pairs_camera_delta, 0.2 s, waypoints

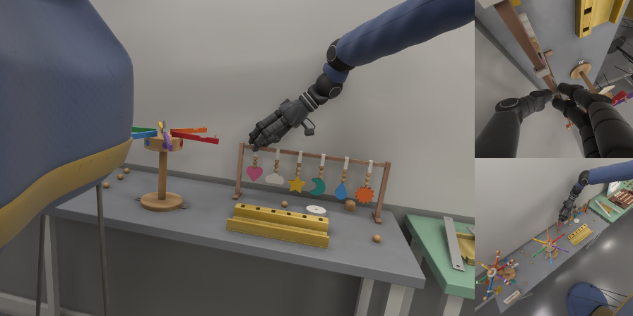R 62 -45 1059, -75 61 25, -43 -16 -89, 4, tips 0 -14 177, 15 16 179, -15 7 177. Base. Camera 404, 9 -96 -26

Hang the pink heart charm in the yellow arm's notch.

position x=+0 y=-2 z=-1 grip=-4 thumb thumb_x=+0 thumb_y=+7 thumb_z=-3 index index_x=+0 index_y=-8 index_z=-3 middle middle_x=+0 middle_y=-2 middle_z=-1 | base forward=+0 left=+0 turn_left=+0.0
